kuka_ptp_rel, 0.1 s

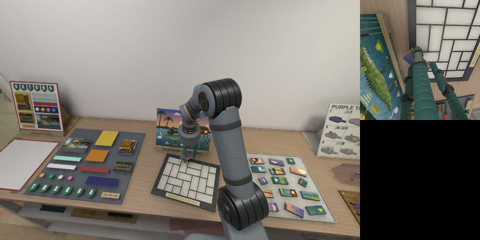R joints -12 -16 32 112 -11 42 72, 519 192 72, -1 -1 -100, -82 -57 1, 49. Torso joints 776. Base. Camera 23 178 777, 73 8 -67, 11 -99 0

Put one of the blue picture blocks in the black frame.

PTP_REL {A1 -2.39, A2 1.27, A3 0.97, A4 -1.85, A5 -0.31, A6 1.08, A7 8.81}
GRIP(45.8)
